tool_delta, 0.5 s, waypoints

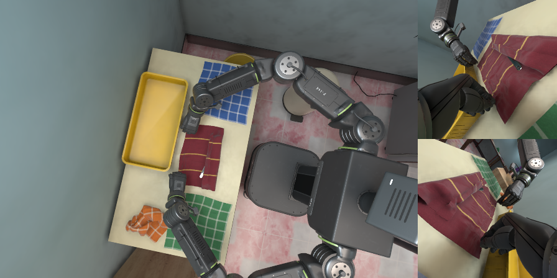R -80 964 122, -28 96 1, -21 -5 -98, 0, tips 13 38 105, 16 45 106, 5 39 106, -10 39 102, -23 41 92. L -126 963 -87, -26 96 9, -19 4 -98, 0, tips 11 -41 104, 19 -42 105, 2 -37 105, -10 -38 103, -23 -40 92. Base. Camera 995, 0 100 8, 100 0 0

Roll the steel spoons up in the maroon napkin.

R501500492500502500500t500501499i501497500m498503500r500503500l500503499 L502500492499502500500t500502499i499500500m501496500r500496500l500496500 B500500500
